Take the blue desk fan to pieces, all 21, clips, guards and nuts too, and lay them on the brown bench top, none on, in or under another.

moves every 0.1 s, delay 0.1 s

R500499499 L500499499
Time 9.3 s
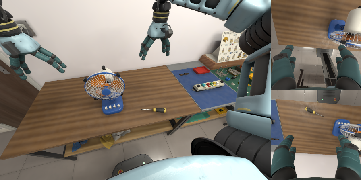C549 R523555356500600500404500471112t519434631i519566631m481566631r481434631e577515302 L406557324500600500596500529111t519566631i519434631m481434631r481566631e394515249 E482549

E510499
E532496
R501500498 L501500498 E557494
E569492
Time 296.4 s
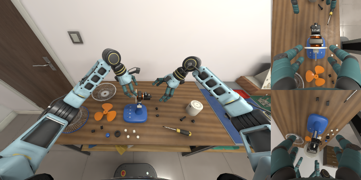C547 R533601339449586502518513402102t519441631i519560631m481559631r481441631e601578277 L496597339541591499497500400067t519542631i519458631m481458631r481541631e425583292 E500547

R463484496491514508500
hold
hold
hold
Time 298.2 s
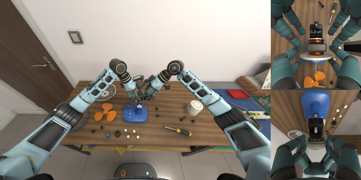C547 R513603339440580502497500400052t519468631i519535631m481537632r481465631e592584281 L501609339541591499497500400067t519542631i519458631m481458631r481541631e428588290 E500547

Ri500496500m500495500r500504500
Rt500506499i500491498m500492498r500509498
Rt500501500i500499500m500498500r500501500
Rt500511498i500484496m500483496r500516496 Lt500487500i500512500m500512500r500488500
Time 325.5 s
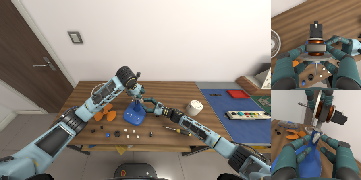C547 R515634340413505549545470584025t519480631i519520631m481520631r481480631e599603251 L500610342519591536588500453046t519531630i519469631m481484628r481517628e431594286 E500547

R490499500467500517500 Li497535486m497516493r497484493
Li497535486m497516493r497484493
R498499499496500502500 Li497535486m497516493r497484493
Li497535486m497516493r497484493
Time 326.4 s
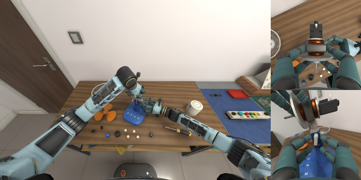C547 R512634340412505547546523586019t519483631i519518631m481518631r481482631e599600256 L500610342519591536588500453046t519531630i519469631m481484628r481517628e432594286 E500547

Rt500505500i500496500m500496500r500504500 Li497535486m497516493r497484493
Rt500505500i500496500m500496500 Li497535486m497516493r497484493
Rt500505500i500496500m500496500r500504500 Li497535486m497516493r497484493
Rt499500500i500496501m500496501r500504501 Li497535486m497516493r497484493
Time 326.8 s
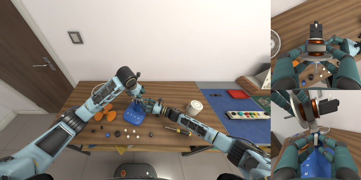C547 R512634340412505547546523586009t519489631i519514631m481513631r481486631e599600256 L500610342519591536588500453046t519531630i519469631m481484628r481517628e432594286 E500547

Ri500501500m500496500 Li497535486m497516493r497484493
Rm500495500r500504500 Li497535486m497516493r497484493
Rm500495500r500505500 Li497535486m497516493r497484494
Rm500495500r500506500 Li497535486m497516493r497484493
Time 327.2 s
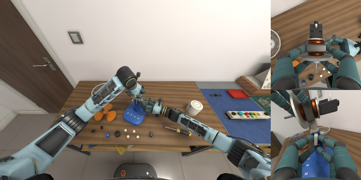C547 R512634340412505547546523586009t518488631i519513631m481509631r481490631e599600256 L500610342519591536588500453046t519531630i519469631m481484628r481517628e431594286 E500547

Rt501515493i500477490m500480489r500521489 Li497535486m497516493r497484493
Rt501528483i500460472m500464470r500537470 Li497535486m497516493r497484493
R499499499504500498500t500535472i500453454m500456451r500544450 Li497535486m497516493r497484493
R500499500521500489500i500454455m500457453r500543452e496507494 Li497535486m497516493r497484493
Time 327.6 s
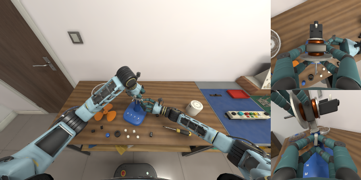C547 R512634340412505547546523586003t519491630i519511630m481505630r481495631e599600256 L500610342519591536588500453046t519531630i519469631m481484628r481517628e432594286 E500547

R501499502541500479500t500534474i500454455m500457453r500543452 Li497535486m497516493r497484493
R502498503555500471500 Li497535486m497516493r497484493
R502497503562500467500 Li497535486m497516493r497484493
R502496503564500466500 Li497535486m497516493r497484493
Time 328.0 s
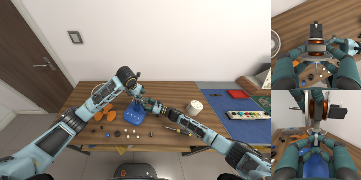C547 R512634341413505548547483587002t518492629i519510630m481504630r481496630e597603253 L500610342519591536588500453046t519531630i519469631m481484628r481517628e432594286 E500547

R502495502564500466500 Li497535486m497516492r497484493
R501494502564500467500 Li497535486m497516493r497484494
R501493501564500467500e480517486 Li497535486m497516493r497484494
R500492500564500466500 Li497535486m497517493r497484493
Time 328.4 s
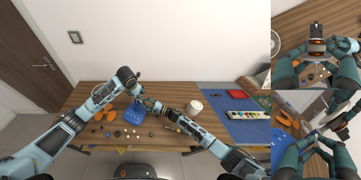C547 R513633343414503552525415547002t519492629i519510630m481504630r481496630e593608249 L500610342519591536588500453046t519531630i519469631m481484628r481517628e432594286 E500547

R500492498564500466500 Lt501476493i497535486m497517493r497484493
R499493497564500466500 Li497535486m497517493r497484493
R498493496564500466500 Li497535486m497517492r497484493
R498494495564500466500 Li497535486m497517492r497484493
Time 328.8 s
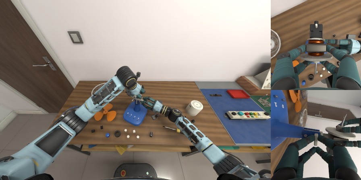C547 R514631343415499552492401485002t519492629i519510630m481504630r481496630e587613245 L500610342519591536588500452046t519531630i519469631m481484628r481517628e432594286 E500547

R497495494565500466500 Li497535486m497517493r497484494
R497496493564500466500 Li497535486m497517493r497484494
R497497493564500467500t500533475i500454454 Li497535486m497517492r497484493
R496498493564500466500 Lt500477493i497535486m497517493r497484493
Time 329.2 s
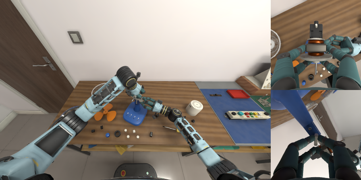C547 R513629342413496550457456421002t519492629i519510630m481504630r481496630e581616242 L500610342519591536588500452046t520531630i519469631m481484628r481517628e432594287 E500547

R496500493564500466500 Li497535486m497516493r497484493
R496501493564500466500e484505497 Li497535486m497516493r497484493
R497502494564500466500 Lt500476493i497535486m497516493r497484493
R497504495564500466500 Li497535486m497517493r497484493
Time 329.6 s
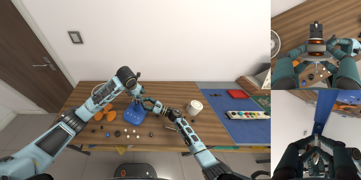C547 R512629340411495546456537418002t519492629i519510630m481504630r481496630e576618241 L500610342519591536588500452046t520531630i519469631m481484628r481517628e432594287 E500547

R498505495564500466500 Li497535486m497517493r497484493
R498505496564500466500 Li497535486m497517493r497484493
R499506497565500466500 Li497535486m497517493r497484493
R500506499565500466500 Li497535486m497517493r497484493
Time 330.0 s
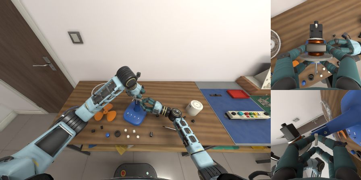C547 R511630339410499543484594469002t519492629i519510630m481504630r481496630e573619240 L500610342519591536588500452046t520531630i519469631m481484628r481517628e432594287 E500547

R500506500564500466500 Li497535486m497516493r497484493
R501505501564500466500 Lt500477493i497535486m497516493r497484493
R501504502564500466500e491502500 Li497535486m497516493r497484493
R502503503564500467500i501454453e490502500 Lt500476493i497535486m497517493r497484493
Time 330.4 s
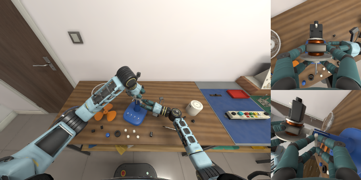C547 R511633339410503544523589540002t519492629i519510630m481504630r481496630e571620240 L500610342519591536588500452046t520531630i519469631m481484628r481517628e432594287 E500547

R502502504561500468500 Li497535486m497516493r497484493
R502501502544500477500 Li497535486m497516493r497483493
Li497535486m497516493r497483493
R500499499509500496500 Li497535486m497516493r497483493
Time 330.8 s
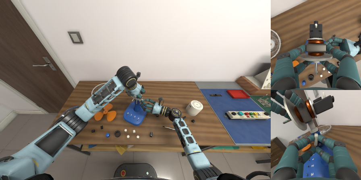C547 R512634340411505546545538581002t519492629i519510630m481504630r481496630e568620239 L500610342519591536588500452046t520531630i519469631m481484628r481517628e432594286 E500547

Li497535486m497516493r497483493
Li497535486m497516493r497483493
Li497535486m497516493r497483493
R500499498t500518490i501470481m500473480r500528480 Li497535486m497516493r497483493
R501499498t501500500i500499500m500501500r500501500 Li497535486m497516493r497483493
Rt500498500i500502500m500502500r500498500 Li497535486m497516493r497483493
